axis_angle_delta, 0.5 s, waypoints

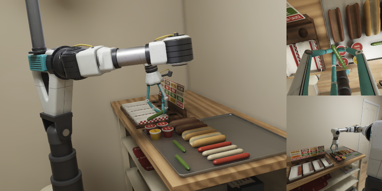R 435 -241 97, 13 -8 -99, -93 -34 -10, 15, tips 0 -12 198, 15 9 200, -10 4 198. Base. Camera -560 -1188 504, 66 71 -23, 71 -69 -10

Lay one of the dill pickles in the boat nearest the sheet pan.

position: 5.4 8.8 -1.2; rotation: 0.04 -0.15 -0.99 18.1; gripper: 0.1; thumb: 0.0 0.3 -0.1; index: -1.0 -0.6 -0.4; middle: 0.5 -0.1 -0.2
base: 0.0 0.0 0.0
